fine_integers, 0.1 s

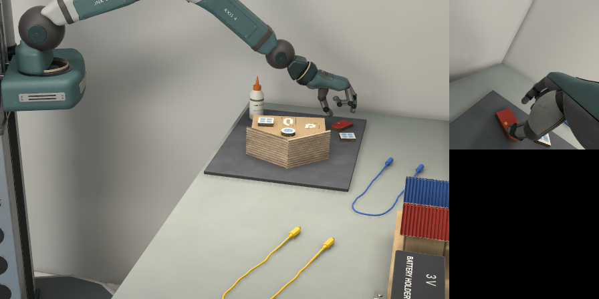R 832 -79 59, 32 12 -94, 90 -33 27, 28, tips 15 17 125, 15 77 125, 6 43 74. Base. Camera 265 -1900 762, 13 91 -40, 99 -13 1
83207,-7936,5905,24368,17577,5073,2831,1523,1675,12452,1499,7666,12511,645,4346,7415,0,0,0

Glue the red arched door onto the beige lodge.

83266,-8038,5725,26496,15528,7355,2834,1532,1674,12453,1497,7667,12552,645,4328,7359,-4,0,1
